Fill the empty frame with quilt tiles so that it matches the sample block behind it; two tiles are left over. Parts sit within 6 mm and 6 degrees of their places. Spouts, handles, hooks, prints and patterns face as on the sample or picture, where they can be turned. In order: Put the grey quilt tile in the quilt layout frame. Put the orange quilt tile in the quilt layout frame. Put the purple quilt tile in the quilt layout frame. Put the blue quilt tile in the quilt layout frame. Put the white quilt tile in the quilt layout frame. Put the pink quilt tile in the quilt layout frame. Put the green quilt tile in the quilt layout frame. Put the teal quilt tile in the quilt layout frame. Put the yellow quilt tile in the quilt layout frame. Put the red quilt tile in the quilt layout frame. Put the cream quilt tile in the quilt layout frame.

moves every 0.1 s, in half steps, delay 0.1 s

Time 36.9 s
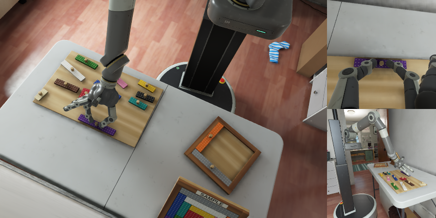C565 R457741344472581448409495541024t500476676i530624657m500522678r470624657e500595412

Rt500505500m500494499
Rt500505500m500494499
R500502500t500505500m500499499
Rt500505500
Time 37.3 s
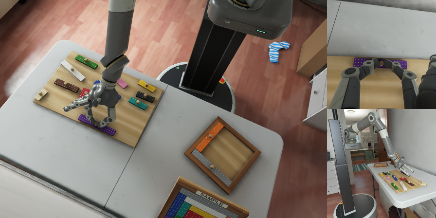C565 R457742344472581448409495541013t500481676i530624657m500517678r470624657e500596412

Rt500502499i500499501m500495498r500499501
Ri500494505m500492498r500494505
Ri500493506r500493506
R500502500i500492506m500494498r500492506
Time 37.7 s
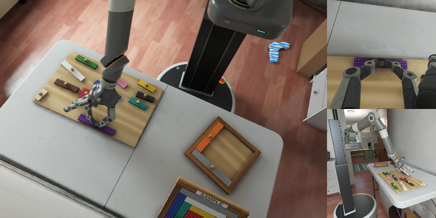C565 R457742344472581448409495541010t500483676i530621660m500516678r470621660e500596412

R500502500t500502499i500493506r500493505
Ri500494504r500494504
R500500500
R500484500i500499500r500497502
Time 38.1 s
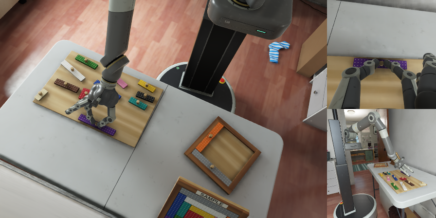C565 R457742344472581448409495541010t500482675i530613667m500515678r470613666e500596412

R503464500i500499501
R520440497500502500500
R542428497
R569438491500502500500
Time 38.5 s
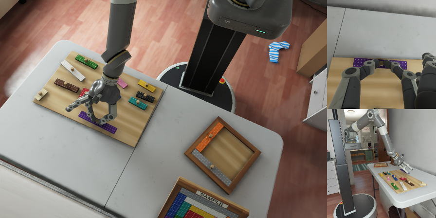C565 R460733343472581448409495542010t500482676i530612667m500515678r470611667e502589412

R590458490500504500500e555434439
R601478488500506500500
R605490486500506500500
R606496489500506500500
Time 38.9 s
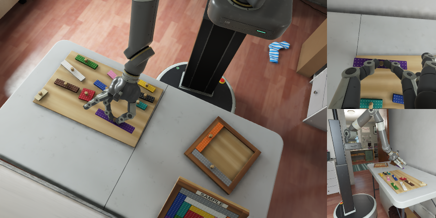C565 R480724341470581449411495545010t500482676i530611668m500515678r470611667e513574401

R604500491500506500500
R604500491500506500500
R606502489501508498500e551494438
R606502489501508498500
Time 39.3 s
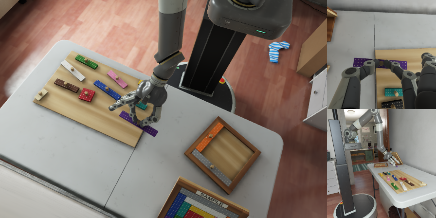C565 R504724339467581451413495550010t500482676i530611668m500515678r470611667e523571388

R607500487500506500500
R606500489500506500500
R606500489500508500500
R606500489500508500500
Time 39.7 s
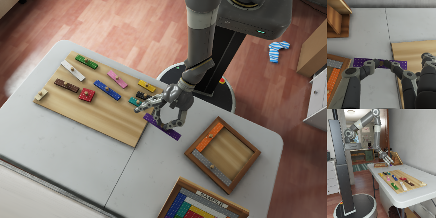C565 R527724337465581453416495555010t500482676i530611668m500515678r470611667e535570375

R607502490500506500500
R604502491500506500500
R604500491500508500500
R606500489500508500500
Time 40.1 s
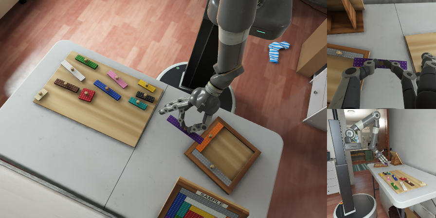C565 R551724335462581455419495559010t500482676i530611668m500515678r470611667e549573363

R606500489502506501500
R606500489502506501500
R606500489500506500500
R606502489500506500500
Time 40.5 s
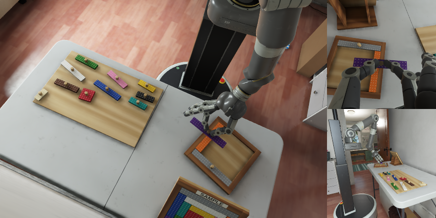C565 R575724333459581457423494563010t500482676i530611668m500515678r470611667e569575354

R606502489500506500500e577514480
R604508491501506498500
R597516490501506498500
R579526491
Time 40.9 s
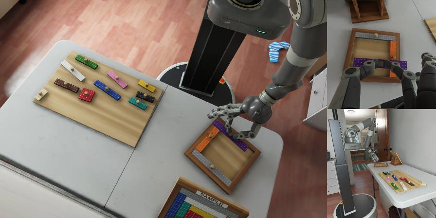C565 R598725330457581459426495567010t500482676i530611668m500515678r470611667e587578349

R554534495e539542481
R524530498498500499500
R506522499498500499500
R500514500
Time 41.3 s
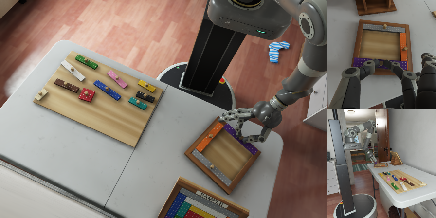C565 R608732329457581460427495568010t500482676i530611668m500515678r470611667e598586345

R500508500
R498502499
hold
hold
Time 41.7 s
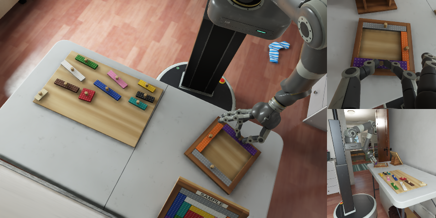C565 R608734329457581460427495568010t500482676i530611668m500515678r470611667e598588345

hold
R502506501503498502500
R500514503504498505500
R500520503502498504500
R502522501
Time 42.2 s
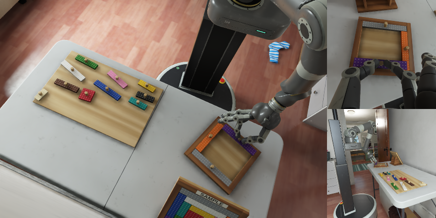C565 R608735330456581460426493567010t500482676i530611668m500515678r470611667e599589344

R500518500
R500514500
R504510501
R507504500
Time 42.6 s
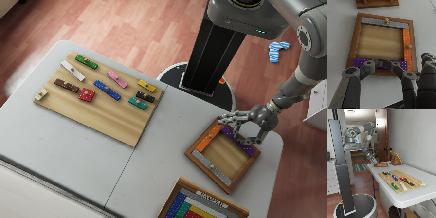C565 R608739330456580460426492567010t500482676i530611668m500515678r470611667e601593343

R504504501498500496500
R502506501495500494500
R499506502e491508496
R500504500
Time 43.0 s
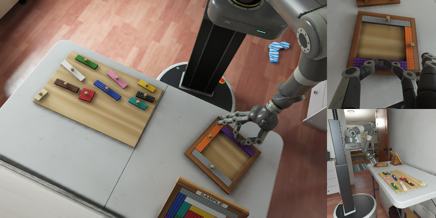C565 R609741330458581459426495567010t500482675i530611668m500515678r470611667e601595342

hold
hold
hold
R500502500t500501500m500498500
R500504500t500501500m500499500
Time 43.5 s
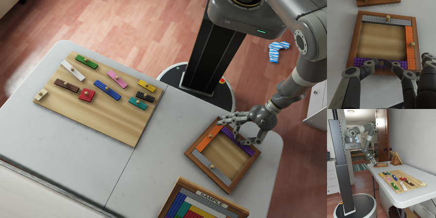C565 R609741330458581459426495567010t500482675i530611668m500515678r470611667e600596342

Rt500498500m500501500
Rt500497500m500503500
R500496500t500495500m500504500
R500490500t500495500i500504497m500506500r500504497
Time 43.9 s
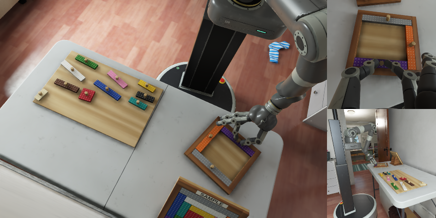C565 R609742330458581459426495567013t500481676i530611668m500517678r470611667e600596342

R496472502t500496500i500508494r500508494
R489452504t500497500i500510492r500510493
R465440514500506500500i500509493r500508494e469438522
R438440523500510500500i500506495r500506495e454436525
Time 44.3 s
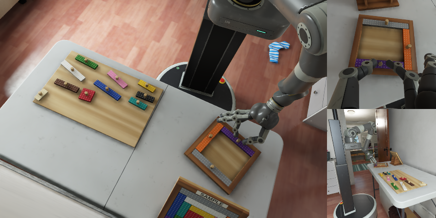C565 R608737330458581459426495567023t500476676i530616664m500522678r470616664e599590344

R417458531500514500500i500504497e446450522
R406476535500516500500e445468517
R405490537500516500500i500502498e444482511
R404498535500518500500r500501499e443490510
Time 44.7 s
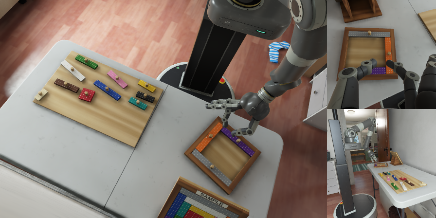C565 R594726336455581462431496573025t500475676i530623658m500523678r470624658e587578349

R403500537500518500500e442494511
R403500537502518501500e440494513
R403500537502520501500e438496516
R403500537500520500500e437496521
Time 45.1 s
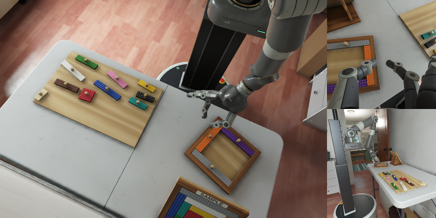C565 R569725345450581469443496582025t500475676i530625657m500523678r470625657e574576351

R403500537499520502500e433494523
R403500537499520502500
R404500535500520500500
R404498535500520500500
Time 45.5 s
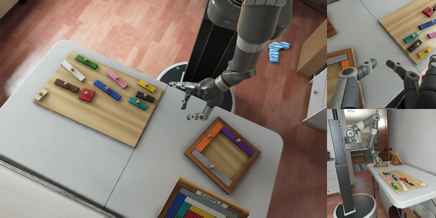C565 R547726353446581477457496590025t500475676i530625657m500523678r470625657e559575357

R403498537500520500500e439490539
R403500537500520500500e439492542
R403500537500520500500e446492542
R405500537500520500500e452492541
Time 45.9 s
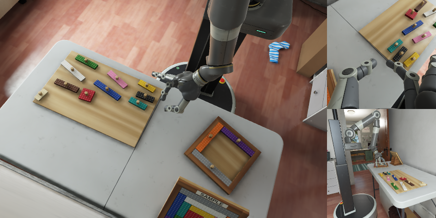C565 R528725361443581485469496595025t500475676i530625657m500523678r470625657e545573365

R404498535500520500500e456492542
R403498537500520500500e461494543
R403500537500518500500e463496540
R403500537502518501500e465500536
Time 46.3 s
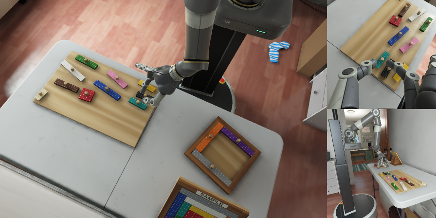C565 R506725369442581493484497599025t500475676i530625657m500523678r470625657e534571375

R404500535502518501500
R404504535500518500500
R404510535499516502500
R409516535499514502500
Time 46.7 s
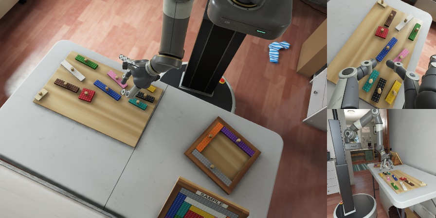C565 R481726378442581503500496600025t500475676i530625657m500523678r470625657e527572382

R431528526500512500500
R454536518500508500500
R480532507
R496524502
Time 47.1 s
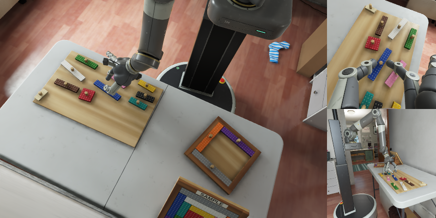C565 R465732385442581508509497600025t500475676i530625657m500523678r470625657e520578385

R501514498
R501506498
hold
hold
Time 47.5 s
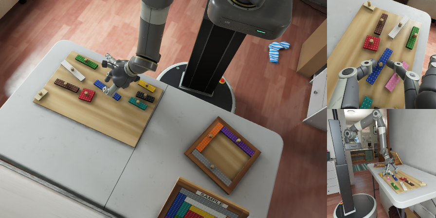C565 R465736385442581508509497600025t500475676i530625657m500523678r470625657e518582385

hold
R503508500
R504518498
R503520500
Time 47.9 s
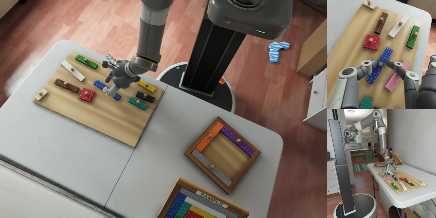C565 R465737385442581508509497600025t500475676i530625657m500523678r470625657e518583384

R500518500
R500516500
R501514498t500504500m500495500
R501510498t500505500m500494500
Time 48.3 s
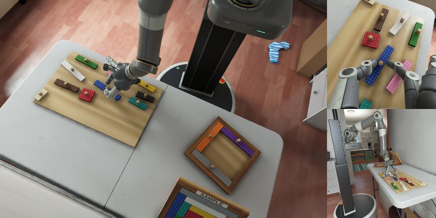C565 R465741385442581508509497600025t500475676i530625657m500523678r470625657e516587384

R500506500m500494500
Rt500505500m500494500
Rt500505500m500494500
R500500500t500505500m500494499
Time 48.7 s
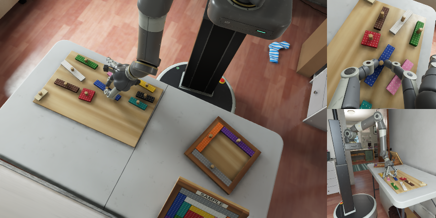C565 R465742385442581508509497600012t500481676i530625657m500516679r470625657e516588383

Rt500501500m500497499
Rt500503498i500497503m500493496r500497503
R500502500t500506497i500493506m500488495r500494505
Rt500507497i500493506m500488495r500493506
Rt500507497i500492506r500492506
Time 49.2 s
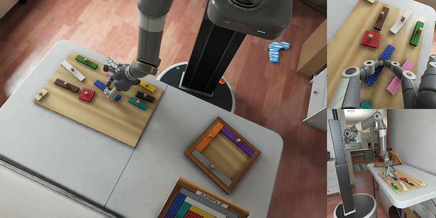C565 R465742385442581508509497600009t500482676i530624658m500514678r470624658e516588383

Ri500492506r500492506
Ri500492506r500492506
R500496500i500492505r500492505
R500482500i500492505r500492505
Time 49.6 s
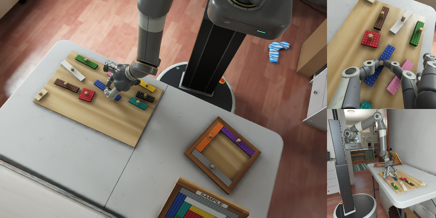C565 R465743385442581508509497600008t500482675i530613667m500514678r470613666e516588383

R504464498i500492505r500492505
R520444490500496500500i500492505r500492505
R537430480500490500500i500493504r500492504
R560440467500484500500i500496502r500493504
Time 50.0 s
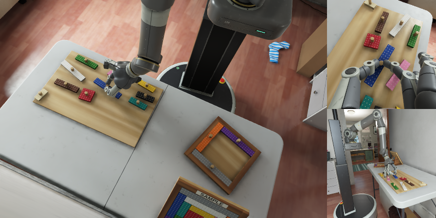C565 R466737384442581508509497600008t500482675i530604672m500514678r470605671e519581384

R577460457500480500500
R585478449500478500500i500498500r500496502e532476484
R589492447500476500500e528488479
R590498450500474500500i500497501r500499500e529498472
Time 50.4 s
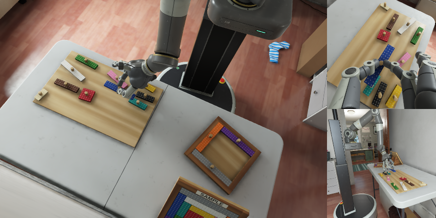C565 R483725374441581498493497600008t500482675i530598675m500514678r470597676e528570382

R591500448500474500500e528500469
R591500448500472500500
R590502450500472500500
R590500450500472500500
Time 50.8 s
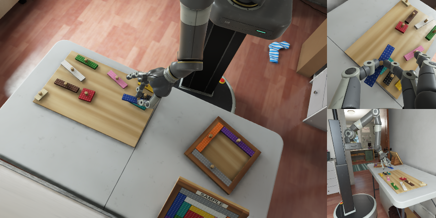C565 R503725363443581487473497596008t500482675i530596676m500514678r470595676e535570375

R590500450500472500500
R590500450500470500500
R589500447500470500500
R588500449500470497500e536506475
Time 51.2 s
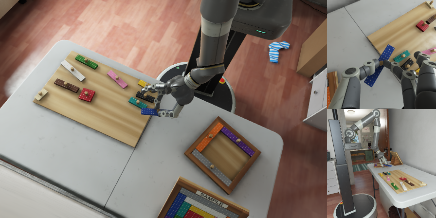C565 R524724351447581474452496588008t500482675i530596676m500514678r470595676e544571367

R590502450500470497500e534506475
R590500450500470500500e539508474
R589500447500470500500
R589500447500470500500
